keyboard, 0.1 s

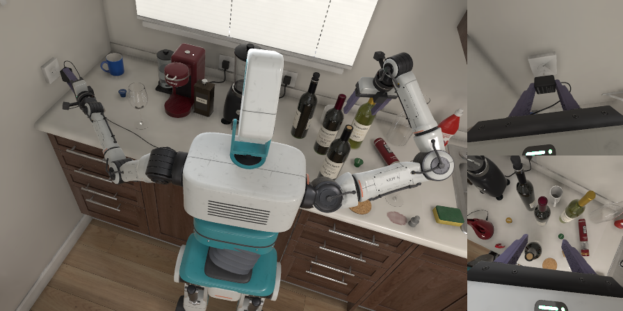R 515 774 953, -1 94 34, 100 0 2, 90. L -633 956 1269, -62 0 79, 0 -100 0, 53. Base. Camera 1114, 6 74 67, 100 -8 0

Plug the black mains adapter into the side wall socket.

L> a7 w1 x9
